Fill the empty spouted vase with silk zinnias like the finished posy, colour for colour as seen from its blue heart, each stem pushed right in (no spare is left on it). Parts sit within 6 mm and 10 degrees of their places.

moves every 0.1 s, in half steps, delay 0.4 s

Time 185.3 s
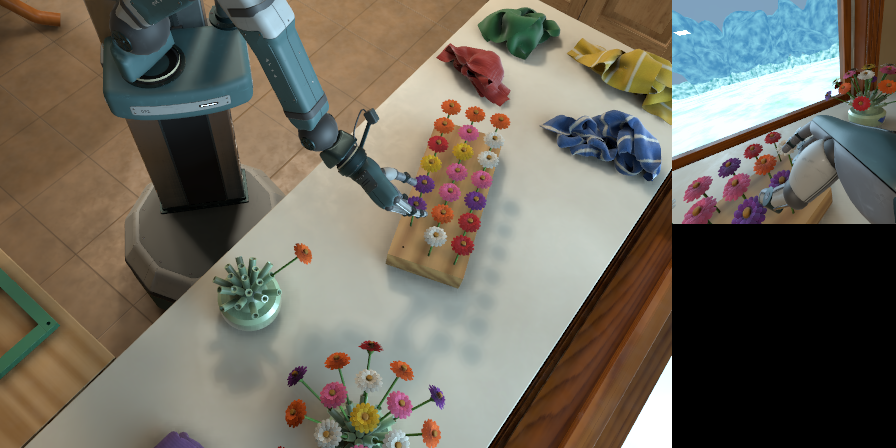C560 R544755409580558515519500402040t515509624i515585626m507543574e456652453

R500536500t500504500i500496500
R500530500i500495500
R500518500t500503500i500495500
R498506499t501504500i500494500
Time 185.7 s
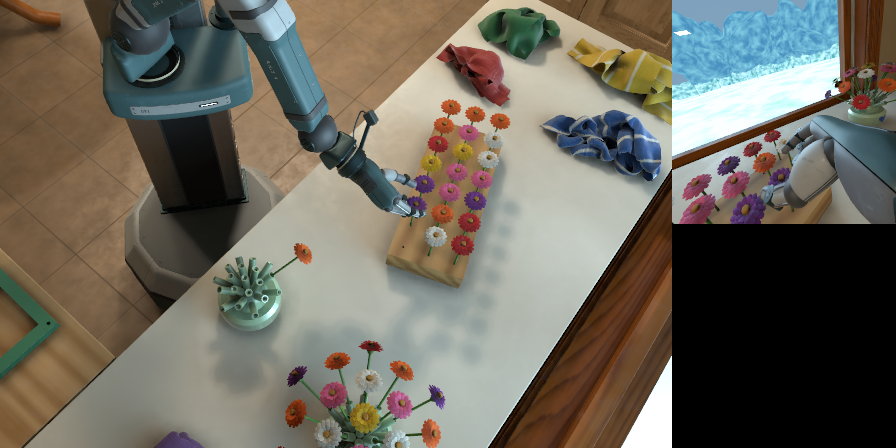C560 R544758410580558515519500402034t515513624i515581626m507543574e458654452

Ri500494500
Rt501500500i500498500
Rt500504500i500495499m500500499
R500496500m500500497
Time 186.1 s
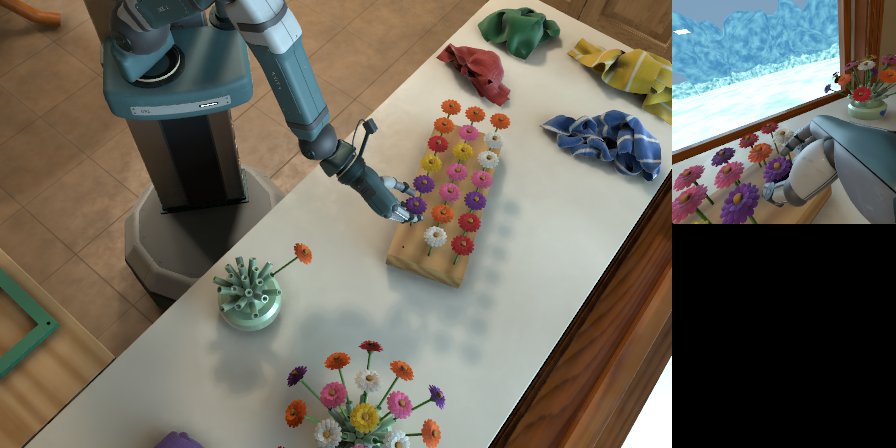C560 R544763409580558515519500402028t515517624i515575626m507543574e460657451

R500482500t500507499i501494499
R500464500t500507499m500500497
R500442500m500500497
R497428501i500494499m500500497
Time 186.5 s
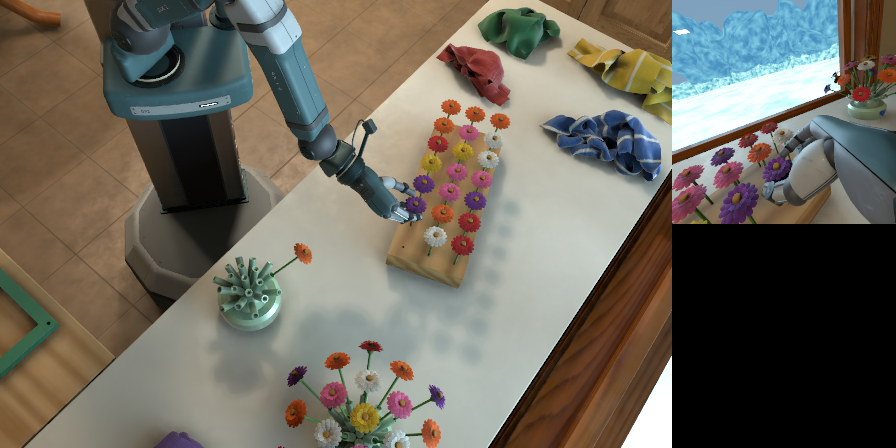C560 R544762409580558515519500402026t515517625i515573626m507543573e460657451

R486436502494496508500m500500497
R471456504486490520500
R452474504477482536500
R436488506472474546500
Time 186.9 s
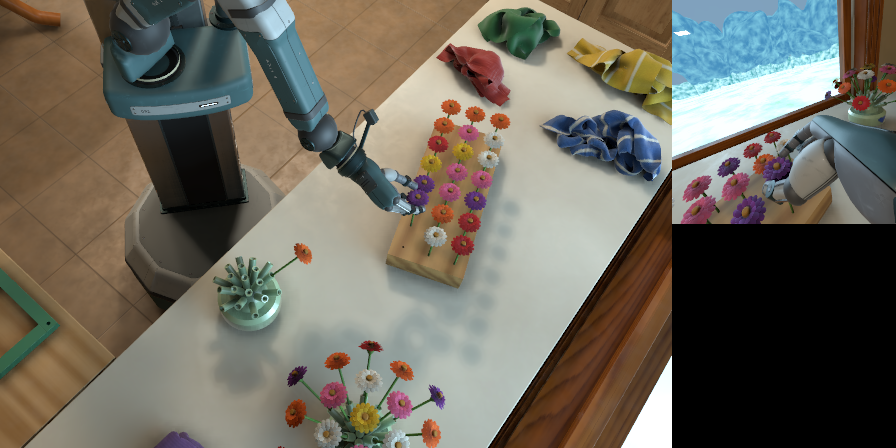C560 R544751409580558515518500402025t515519624i516573625m507543569e454650455

R429496507469470552500
R426500508471466553500
R427502506473462554500
R426504508476458553500
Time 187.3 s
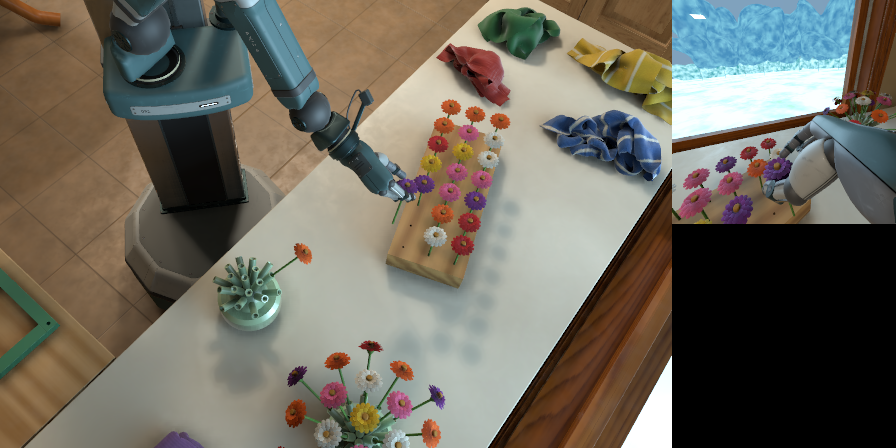C560 R534746410563577513531491405024t515519624i515572625m507543567e443641460

R426506508478456552500
R426508508481454551500
R423510509482452549500
R423510509485448546500
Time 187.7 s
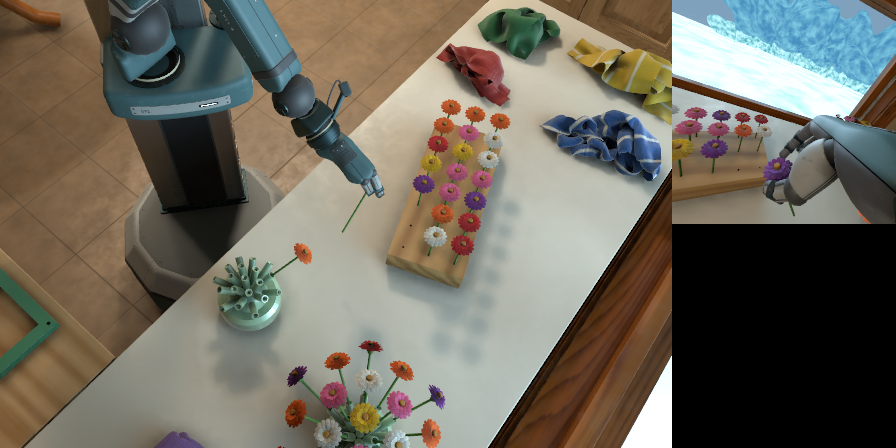C560 R517747412526596508559490420024t515519624i515572625m507543567e434636464

R423510509488446545500
R423510509491446544500
R421512510493444543500
R417512508497442540500
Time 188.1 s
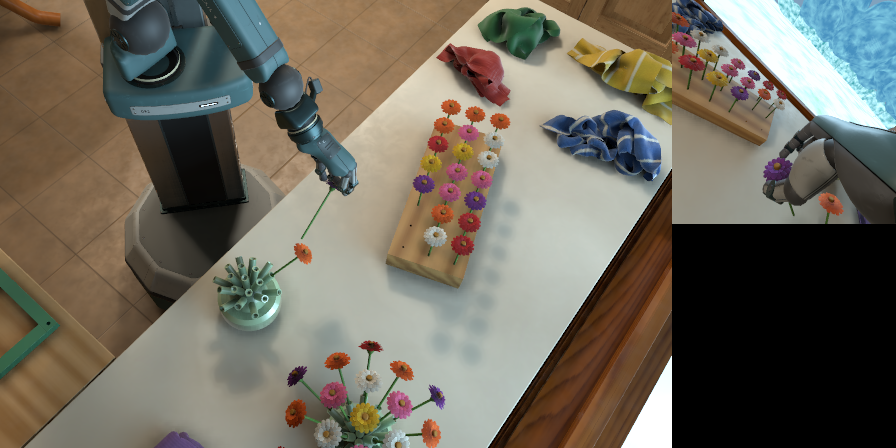C560 R499749413490600497584507446024t515519624i515572625m507543567e428634467

R415512507501442540500
R415514507505440537500
R412516505507438536500
R408516504512440532500
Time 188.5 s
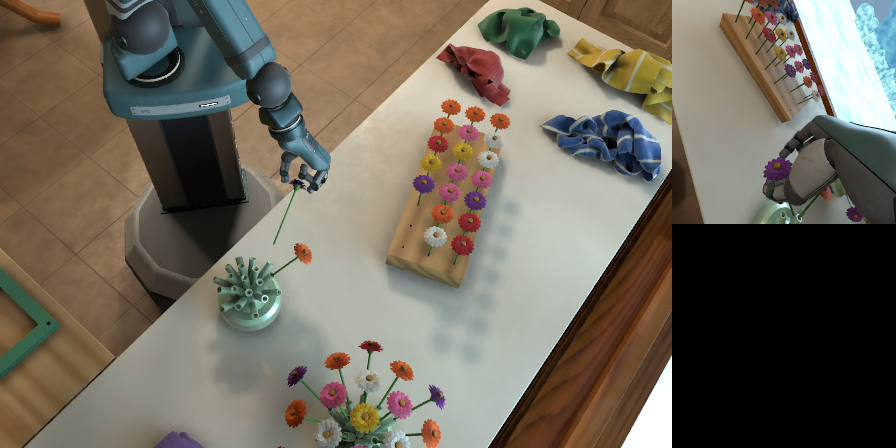C560 R482751415465592482593532482024t515519624i515572625m507543567e424633469

R404518502515440529500
R410518500519444526500
R426514499518456519500
R448510498515470511500
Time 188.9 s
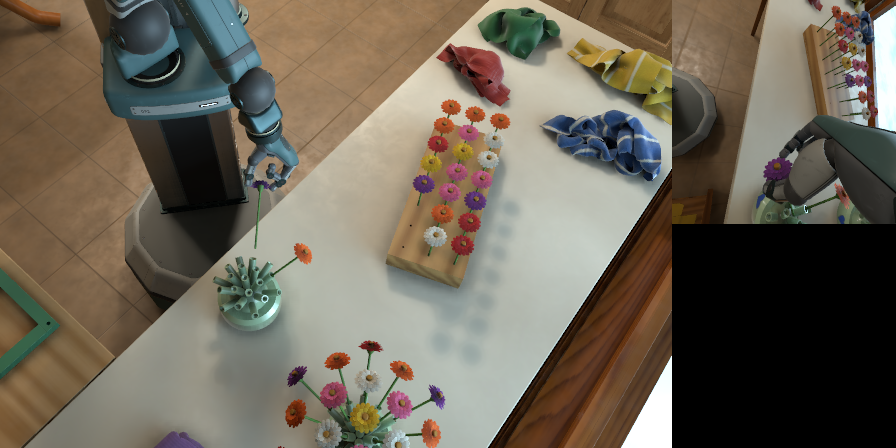C560 R463754416453582468580555524024t515519624i515572625m507543567e422632468

R473506501508484506500
R491502500
hold
hold
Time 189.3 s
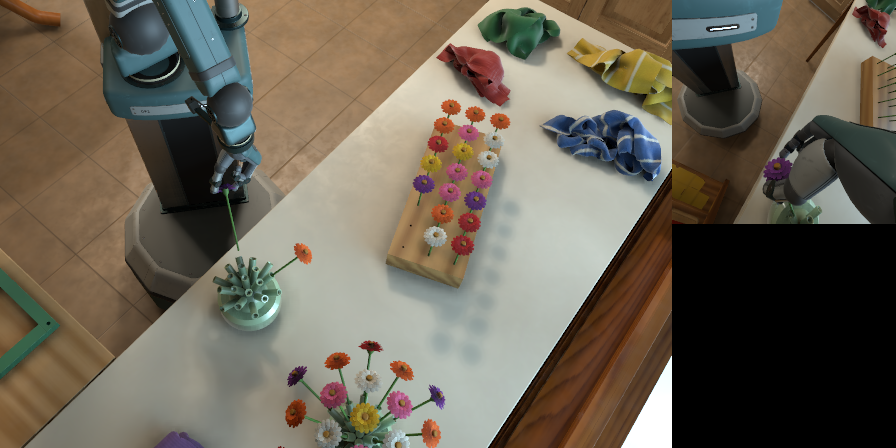C560 R447757416454580462559560554024t515519624i515572625m507543567e421633466

R503506495498498499500
R506510487
R508514482
R507514479
R510518474
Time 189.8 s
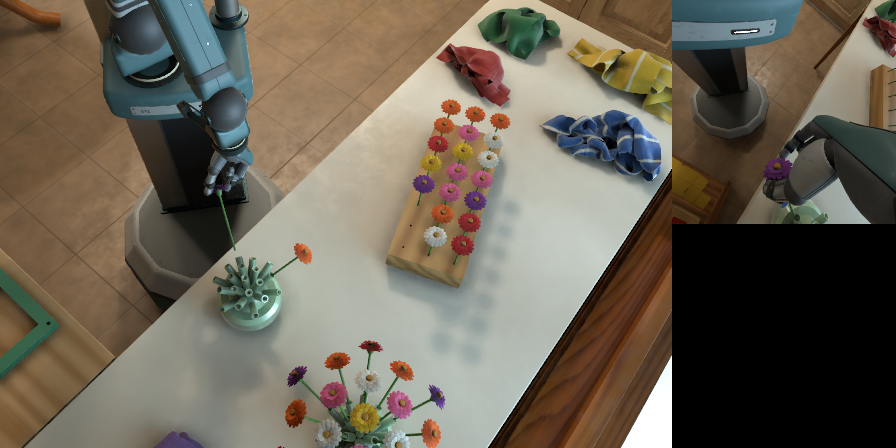C560 R446757416454580462557560556024t515519624i515572625m507543567e421633465

R512520470500502500500
R512520470
R510516474498502499500
R507508485498502499500
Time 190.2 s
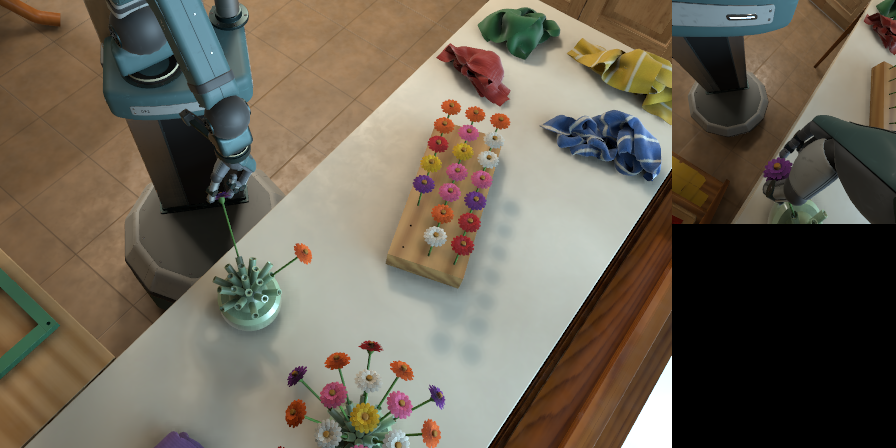C560 R448760412455580461557560556024t515519624i515572625m507543567e424635460

R503502495
hold
hold
Rt499504500i500497500m500501499
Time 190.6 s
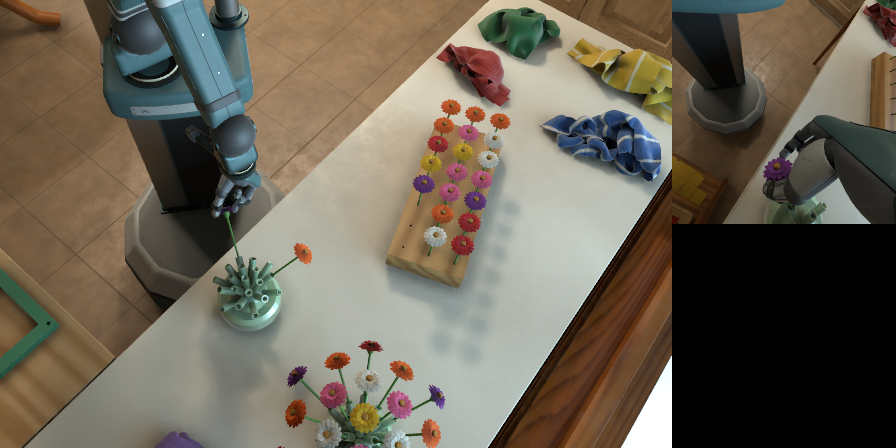C560 R450764406454580461558560555024t515519624i515572625m507543567e427637455

Rt500501500i500499500m500500499
Rt500499500i500501500m500499500
R500500500t500496500i500503500m500499501
R499498502t500495500i500505500
R497496507t500490500i500511500m500500503
R493488521500498500500t500493500m500500505
R492480536500496500500i500506500m500500505
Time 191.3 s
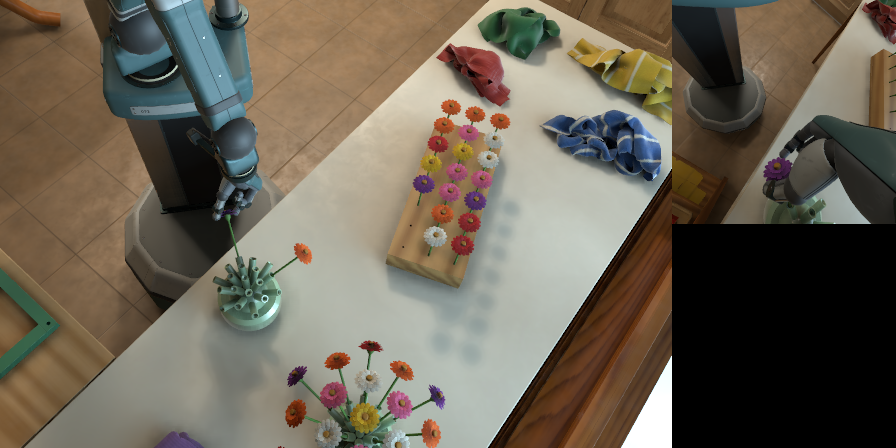C560 R450764406454580461558560555025t515518624i515573625m507543567e427637455

R511476547496494498500m500501504
R539476553494492495500
R571480555489492490500
R596484555487494485500
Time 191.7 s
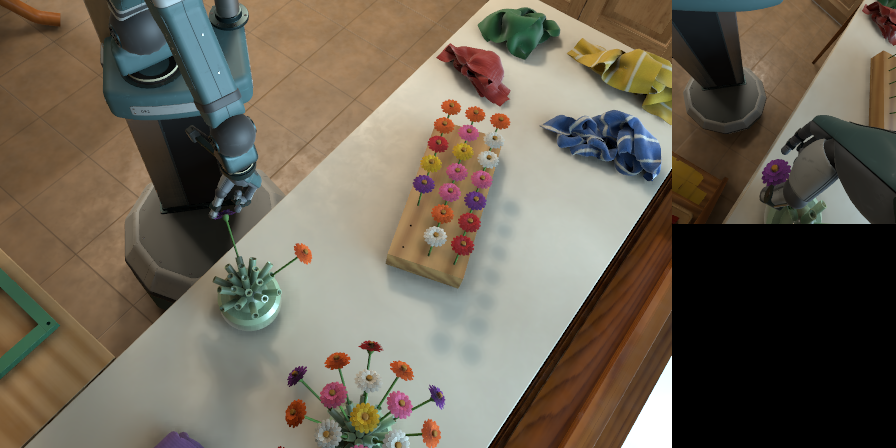C560 R449762409455580461558560556038t515510624i515583626m507543571e425635459

R607486554488496483500
R613488552491498482500
R615490551492500479500
R617490552495502478500
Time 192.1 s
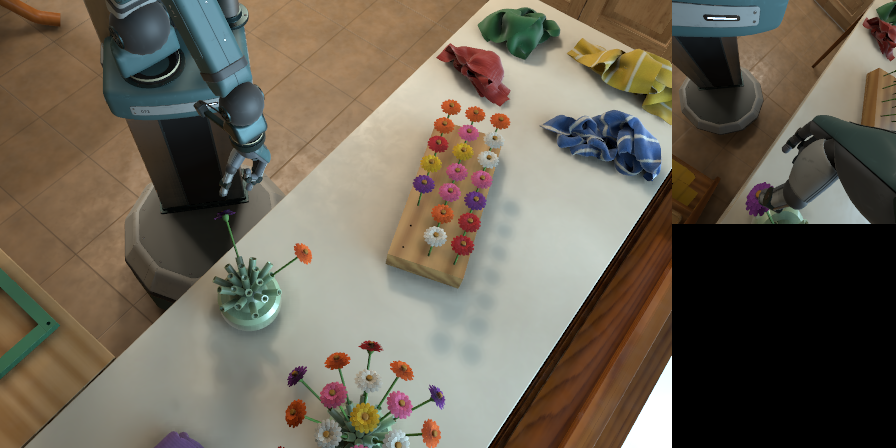C560 R460758420461580454558560555040t515509624i515584626m507544574e424633468

R617490552498506477500
R618490550498508475500
R618490550500508476500
R617490552503510475500
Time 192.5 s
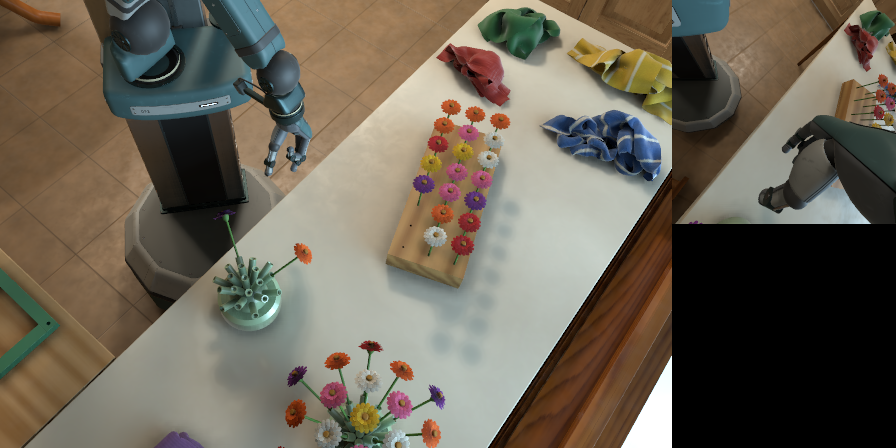C560 R483755429472581448565556552040t515509624i515584626m507544574e429633472

R617490552505512474500
R618490550505512474500
R618492550508512473500
R616494549510514474500
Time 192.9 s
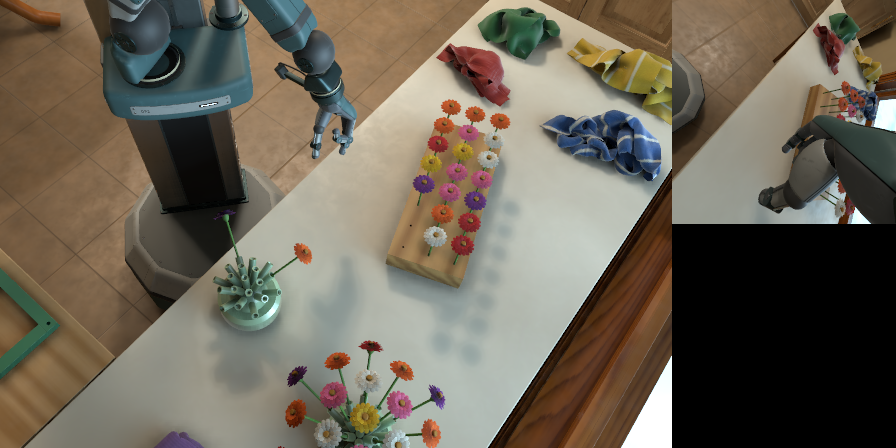C560 R508753439483584449576545548040t515509624i515584626m507544574e437636473

R616494549512516475500
R617496547514516474500
R615502547514516474500
R605508544514514475500
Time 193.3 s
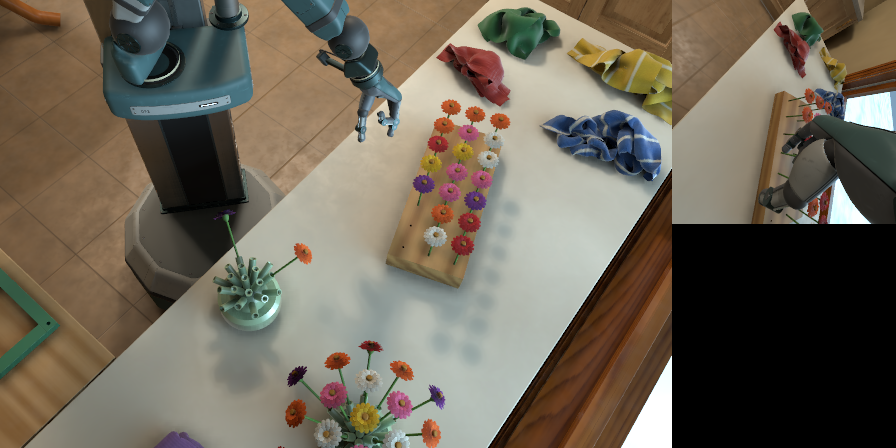C560 R532751449494589454587528542040t515509624i515584626m507544574e447640475

R579516534511510481500
R550522521508506488500
R524518509503504493500
hold
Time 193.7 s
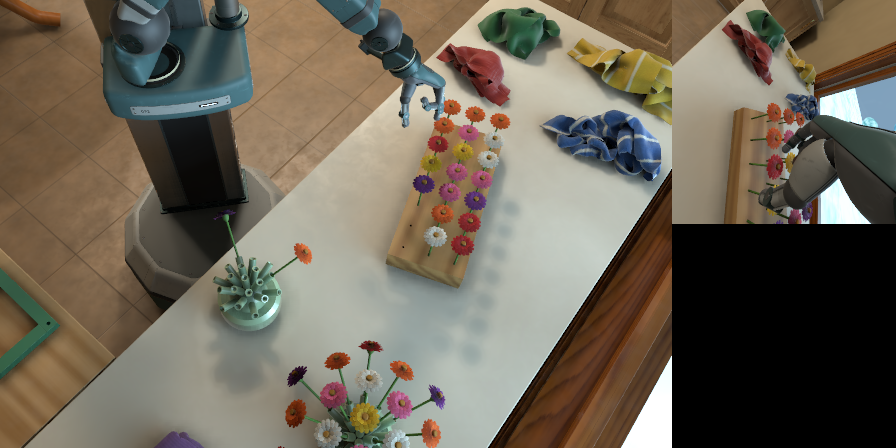C560 R556751459505593463594509533040t515509624i515584626m507544574e459647476

hold
R499500502500500500500
hold
R500504500t500505500i500496500
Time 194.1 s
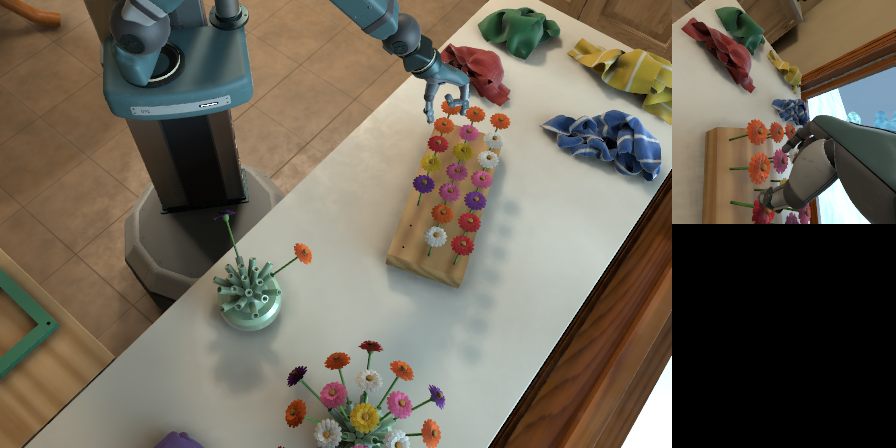C560 R566755462510594467596500529040t515509624i515584626m507544574e463651477

R498516499
R498530499i500495500
R500534500t500504500i500495500
R500530500i500495500
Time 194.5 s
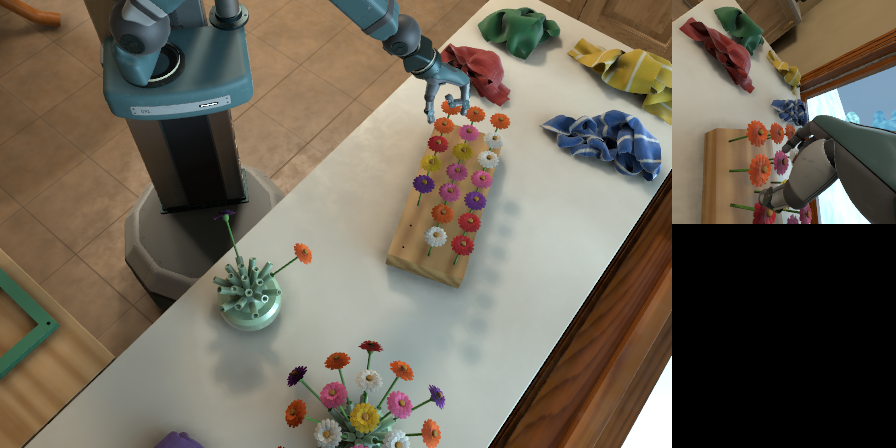C560 R566755463510594467596500529039t515510624i515583626m507544574e464651477

R499518502t500503500i500495500
Rt500504500i500494500
Ri500494500
Rt501501500i501498500
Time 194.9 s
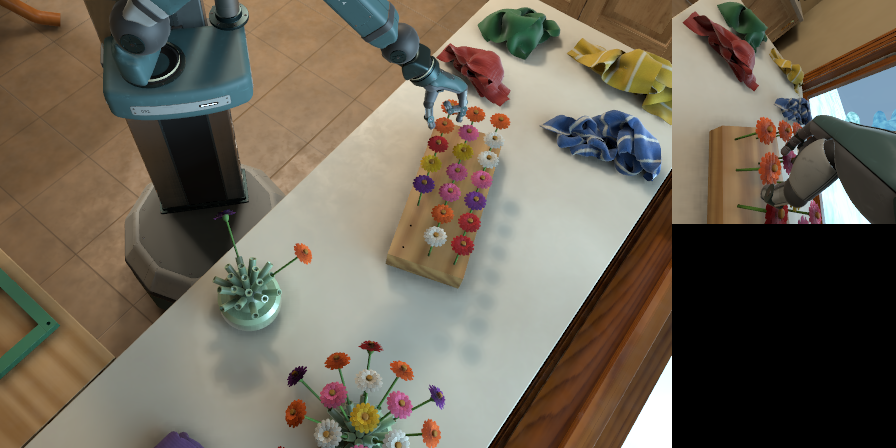C560 R566761463510594467596500529030t515515624i515577626m507544574e466654476

Rt501505499i501495499m500500499
R500498500m500500497
R500482500t500507499i500493499
R500462500i500494499m500500497
R498440499m500500497
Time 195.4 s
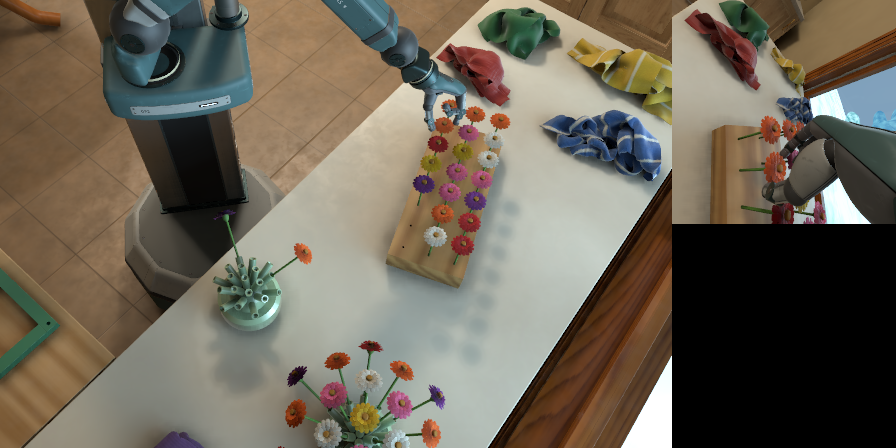C560 R566762463510594467596500529027t515516625i515574626m507544574e467654476

R495428497502502501500m500500497
R479436488508512502500
R456454475516526503500m500500498
R429472458528542506500
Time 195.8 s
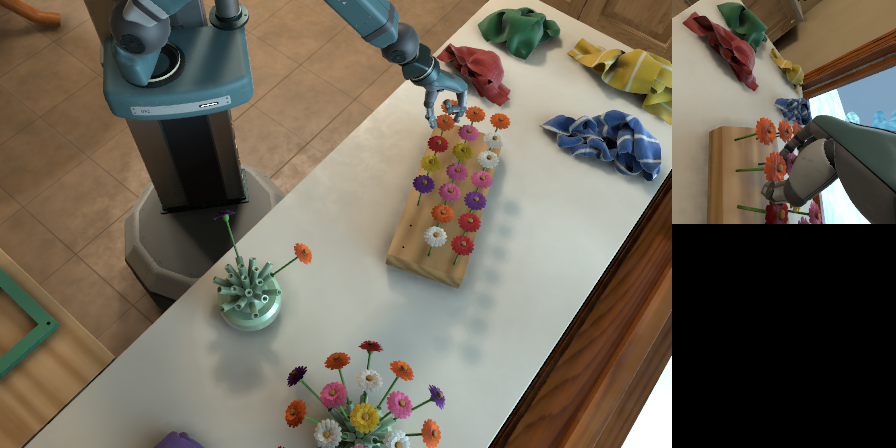C560 R566757463510594467596500529026t515518624i515572625m507544570e464651477

R408484446533556509500
R400492440536562508500
R398496440534564507500
R400498440534566507500
